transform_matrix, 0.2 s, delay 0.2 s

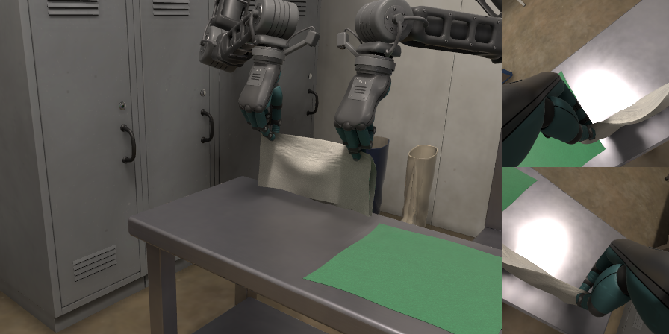R 369 97 592, -41 1 -91, 91 -1 -41, 0, tips 16 40 123, 16 54 124, 7 45 63, -10 43 56. L 378 294 593, -39 1 -92, -92 1 39, 0, tips 15 -39 126, 16 -53 126, 6 -45 63, -10 -43 56. Camera 1155 685 831, -74 -60 -30, -64 77 2
right matrix: 0.015 0.912 -0.409 0.369 1.000 -0.012 0.009 0.097 0.004 -0.409 -0.912 0.592; gripper: 0.000; thumb: 0.016 0.040 0.123; index: 0.016 0.054 0.124; middle: 0.007 0.045 0.063; ring: -0.010 0.043 0.056
left matrix: -0.017 -0.919 -0.395 0.378 -1.000 0.015 0.009 0.294 -0.002 0.395 -0.919 0.593; gripper: 0.000; thumb: 0.015 -0.039 0.126; index: 0.016 -0.053 0.126; middle: 0.006 -0.045 0.063; ring: -0.010 -0.043 0.056

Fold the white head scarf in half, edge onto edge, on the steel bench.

right matrix: 0.015 0.907 -0.420 0.369 1.000 -0.013 0.010 0.097 0.004 -0.420 -0.907 0.592; thumb: 0.016 0.048 0.120; index: 0.018 0.046 0.121
left matrix: -0.017 -0.915 -0.403 0.377 -1.000 0.014 0.009 0.293 -0.003 0.403 -0.915 0.593; thumb: 0.016 -0.057 0.119; index: 0.019 -0.036 0.120; ring: -0.010 -0.044 0.056
